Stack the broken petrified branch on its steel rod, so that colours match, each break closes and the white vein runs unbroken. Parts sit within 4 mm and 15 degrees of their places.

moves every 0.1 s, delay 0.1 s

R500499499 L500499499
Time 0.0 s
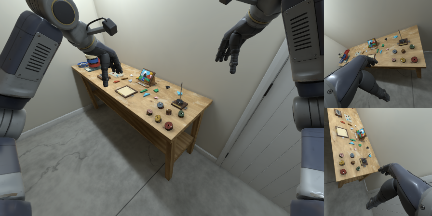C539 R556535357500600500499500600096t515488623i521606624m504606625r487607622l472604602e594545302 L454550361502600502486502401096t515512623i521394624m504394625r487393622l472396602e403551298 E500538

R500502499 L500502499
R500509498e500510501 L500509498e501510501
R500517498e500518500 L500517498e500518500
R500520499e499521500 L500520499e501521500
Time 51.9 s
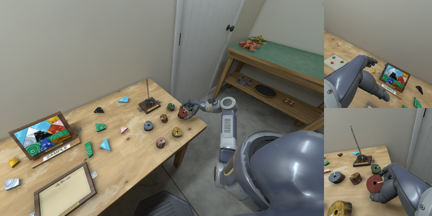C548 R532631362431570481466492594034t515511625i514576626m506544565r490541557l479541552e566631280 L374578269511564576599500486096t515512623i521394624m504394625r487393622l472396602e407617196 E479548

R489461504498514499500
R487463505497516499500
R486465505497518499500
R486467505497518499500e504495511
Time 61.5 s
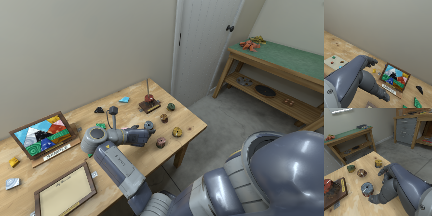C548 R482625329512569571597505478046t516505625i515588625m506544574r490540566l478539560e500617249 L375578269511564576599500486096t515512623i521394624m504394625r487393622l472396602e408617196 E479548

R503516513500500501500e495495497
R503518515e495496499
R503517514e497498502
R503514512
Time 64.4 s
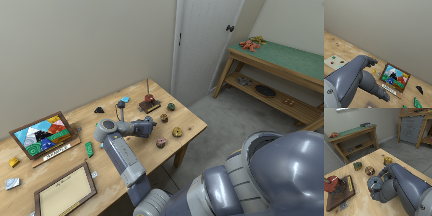C548 R484627343506570572599505486029t514516624i515575625m506544563r490541557l479541552e497616251 L375578269511564576599500486096t515512623i521394624m504394625r487393622l472396602e408617196 E479548

R503473509499482499500
R503476510499482499500
R502478510500482499500r500501499
R502479510500482499500
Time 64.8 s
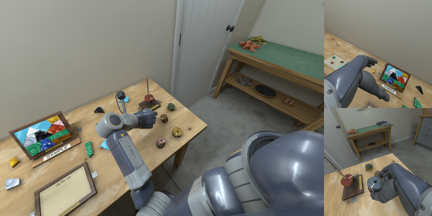C548 R484616347488571569599504513029t515516624i515575625m506545563r490542556l478542551e499617250 L374578269511564576599500486096t515512623i521394624m504394625r487393622l472396602e407617196 E479548

R503479510499481498500
R503479511499481498500
R502479511500482499500
R502479510500482499500e494495504
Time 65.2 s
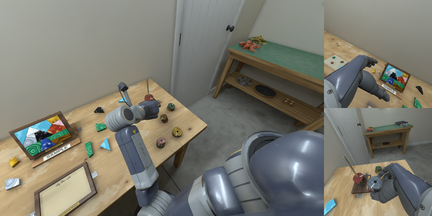C548 R484607352471573562592502540029t515516624i515575625m506545563r490543556l478542551e499617252 L374578269511564576599500486096t515512623i521394624m504394625r487393622l472396602e407617196 E479548

R503480510500482499500e491493506
R503480511500482499500
R502481511500481498500
R502481511500481498500
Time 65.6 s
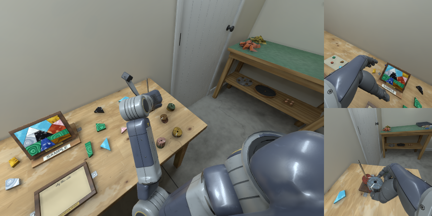C548 R483598357457574552577501563029t515516624i516575625m506545563r490543556l478542551e494614256 L374578269511564576599500486096t515512623i521394624m504394625r487393622l472396602e407617196 E479548

R503482511500482498500
R502483511500482499500
R502484511500481499500
R502485511501481498500
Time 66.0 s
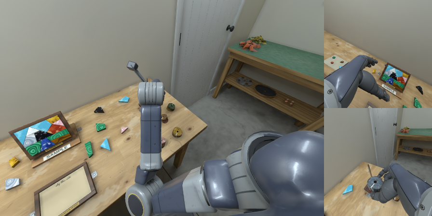C548 R483591361446575538557500582029t515516624i516575625m506545563r490543556l478542551e489608266 L374578269511564576599500486096t515512623i521394624m504394625r487393622l472396602e407617196 E479548

R502486511501482498500
R502487511500482499500
R502488511500482499500
R502489511501482499500
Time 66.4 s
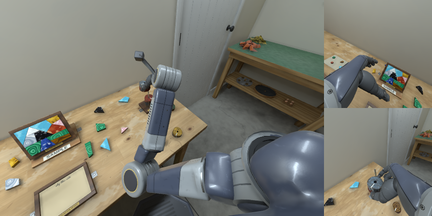C548 R483585366439576522532498595029t515516624i516575625m506545563r490543556l478542551e486601279 L374578269511564576599500486096t515512623i521394624m504394625r487393622l472396602e407617196 E479548

R501490511501481499500
R501491511501481499500
R501493511501482499500
R501494511501482499500e505483527
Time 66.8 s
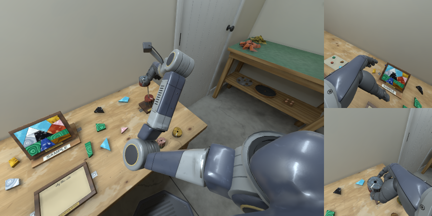C548 R483582370437578505504496600029t515516624i516575625m506545563r490543556l478542551e487594293 L374578269511564576599500486096t515512623i521394624m504394625r487393622l472396602e407617196 E479548

R501495512501482499500e507483526
R501495512501482499500e509484526
R501497511501482499500
R501498511502482500500
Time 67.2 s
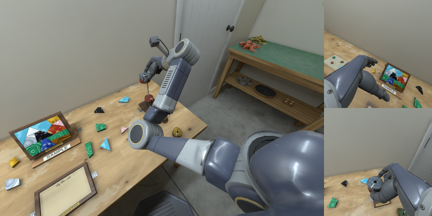C548 R482580375440579489476495597029t515516624i516575625m506545563r490543556l478542551e491587304 L374578269511564576599500486096t515512623i521394624m504394625r487393622l472396602e408617196 E479548

R501499511502482500500
R501499511501482500500
R500499511501482499500
R500499511502482499500
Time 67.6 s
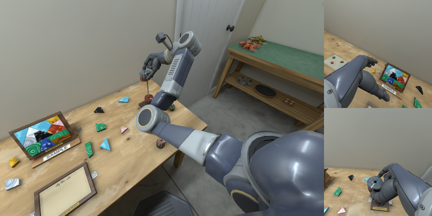C548 R482580379445580474450494587029t515516624i516575625m506545563r490543556l478542551e498581314 L374578268511564576599500486096t515512623i521394624m504394625r487393622l472396602e408617196 E479548

R500499511502483500500
R500498510501483500500
R501498508501485500500
R501499506502489501500
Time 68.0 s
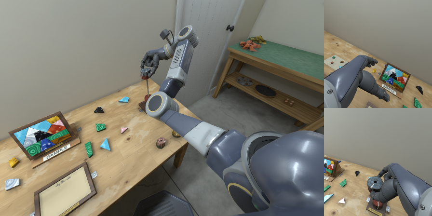C548 R482580384455581462429493570029t515516624i516575625m506545563r490543556l478542551e506575322 L374578268511564576599500486096t515512623i521394624m504394625r487393622l472396602e408617196 E479548

R500499504501492501500
R500499503501495500500
R501499501501498500500
hold
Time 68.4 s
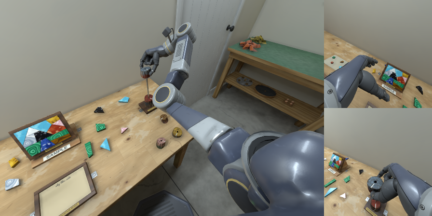C548 R482580386459581459422492562029t515516624i516575625m506545563r490543556l478542551e509573325 L374578268511564576599500486096t515512623i521394624m504394625r487393622l472396602e408617196 E479548

Rt503521496
hold
R502500499
R502505500498500499500
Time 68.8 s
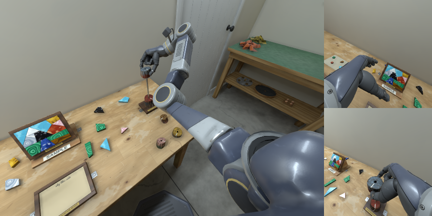C548 R482580386459581459422491562029t516516624i516575625m506545563r490543556l478542551e509573325 L374578268511564576599500486096t515512623i521394624m504394625r487393622l472396602e408617196 E479548

R502511500497501498500
R502512500
R501510499
R501508499
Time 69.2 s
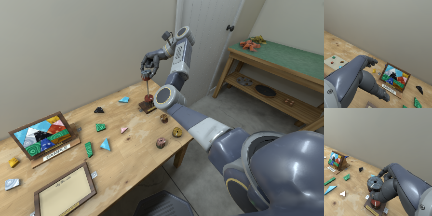C548 R482585386460581457422495563029t516516624i516575625m506545563r490543556l478542551e510575325 L374578268511564576599500486096t515512623i521394624m504394625r487393622l472396602e408617196 E479548

R501509499
R502509499
R501511499
R501517499
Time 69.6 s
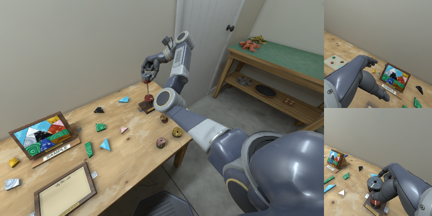C548 R482590386460581457422495563029t516516624i516575625m506545563r490543556l478542551e510578324 L374578268511564576599500486096t515512623i521394624m504394625r487393622l472396602e408617196 E479548

R501525499e499511496
R501529499
R501530499
R502530499
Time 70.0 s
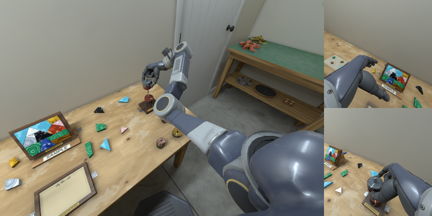C548 R482602386460581457422495563029t516516624i516575625m506545563r490543556l478542551e509584322 L374578268511564576599500486096t515512623i521394624m504394625r487393622l472396602e408617196 E479548

R501530499
R501529499
R501527499
R501520499
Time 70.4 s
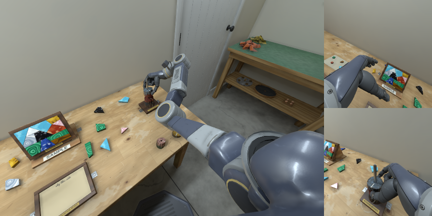C548 R482615386460581457422495563029t516516624i516575625m506545563r490543556l478542551e511590320 L374578268511564576599500486096t515512623i521394624m504394625r487393622l472396602e408617196 E479548

R501513499
R502509499
R502507500
R501504500
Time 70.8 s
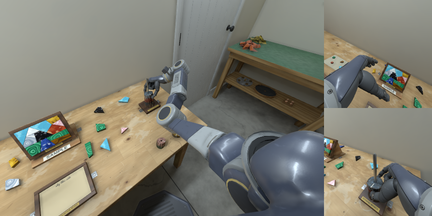C548 R482621386460581457422494563029t516516624i516575625m506545563r490543556l478542551e512593319 L374578268511564576599500486096t515512623i521394624m504394625r487393622l472396602e408617196 E479548

R501501499
hold
hold
R501500499t501516497i501485497
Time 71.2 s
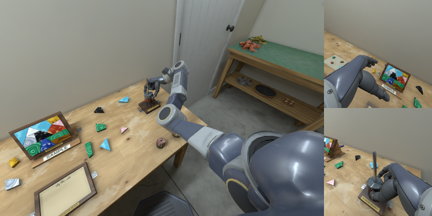C548 R482621386460581457422494563029t516516624i516575625m506545563r490543556l478542551e512593319 L374578268511564576599500486096t515512623i521394624m504394625r487393622l472396602e408617196 E479548

Rt500505499i500495499
Rt500499500i500501500
Rt500498500i500502500
Rt500497500i500503500
Rt500496500i500504500
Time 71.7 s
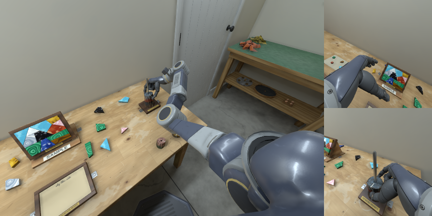C548 R482621386460581457422494563033t516513624i515577625m506545563r490543556l478542551e512593319 L374578268511564576599500486096t515512623i521394624m504394625r487393622l472396602e408617196 E479548

Rt499496500i500506500m500499505r500500503l500499504
Rm500498507r500499503l500499503
Rt499499500m500498507r500498507l501498505
Rm500500506r500499503l500500503
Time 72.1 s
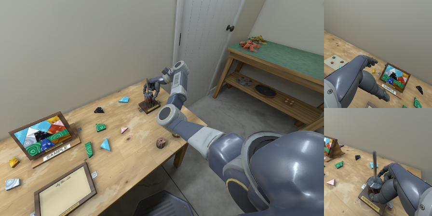C548 R482621386460581457422495563039t516509624i515583625m506543569r490541560l478540554e512593319 L374578268511564576599500486096t515512623i521394624m504394625r487393622l472396602e408617196 E479548

Rm500501504r500500502l500500503
Rm500501503r500500502l500500502
hold
Rl500500502
Rr500500502
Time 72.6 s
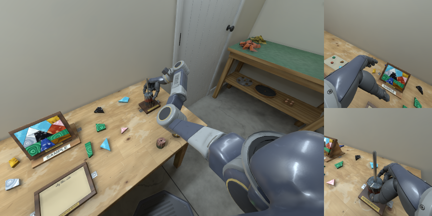C548 R482621386460581457422495563039t515509624i515583625m506543574r490541564l478540559e512593319 L374578268511564576599500486096t515512623i521394624m504394625r487393622l472396602e408617196 E479548

R502499501t500497500i500504500l501500501
R509496507t500496500i500505500r500500502
R518493513500501500500t500497500i500503500r500499501l501499500
R528492510499504501500
R534493500499508502500
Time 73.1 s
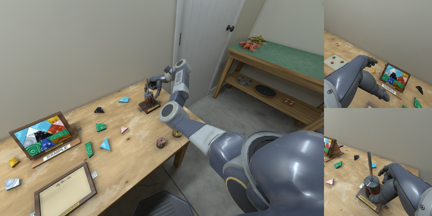C548 R487619390459581457423495564044t515506624i515587625m506543574r490540566l479539559e516590323 L374578268511564576599500486096t515512623i521394624m504394625r487393622l472396602e408617196 E479548

R533497483499512502500e490517486
R529502468498514502500e481525475
R528505459498516502500e481529469
R530505456498518503500e485529467
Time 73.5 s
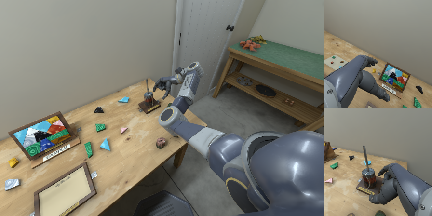C548 R500619382449579465437494577045t515506624i515587625m506543574r490540566l479539559e510600313 L374578268511564576599500486096t515512623i521394624m504394625r487393622l472396602e407617196 E479548

R532505454498518503500e488526467
R533506453498518503500e491523469
R533506453498518504500e493520470
R532505454499518504500
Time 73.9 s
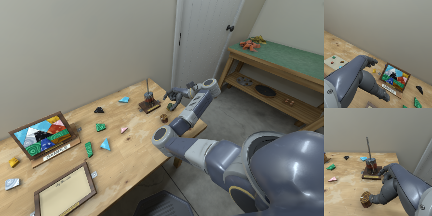C548 R514621363438575480461493592045t515506624i515587625m506543574r490540566l479539559e506611299 L374578269511564576599500486096t515512623i521394624m504394625r487393622l472396602e407617196 E479548

R531505454499518504500e501521467
R531506453499518504500e506524464
R531506455499517503500e506520466
R528505459499515503500e503513471
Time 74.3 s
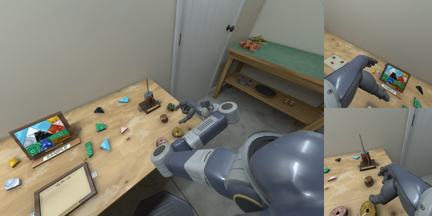C548 R527623344430572498489492599045t515506624i515587625m506543574r490540566l479539559e507620285 L374578269511564576599500486096t515512623i521394624m504394625r487393622l472396602e407617196 E479548

R522504468500512503500e501508478
R516503477500509502500e501505485
R509502487500505501500e501503491
R504501495
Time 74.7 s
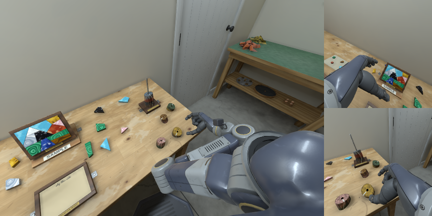C548 R535625332429569510506492599045t515506624i515587625m506543574r490540566l479539559e507622278 L374578269511564576599500486096t515512623i521394624m504394625r487393622l472396602e407617196 E479548

hold
hold
R500500499
R496505500e496500491
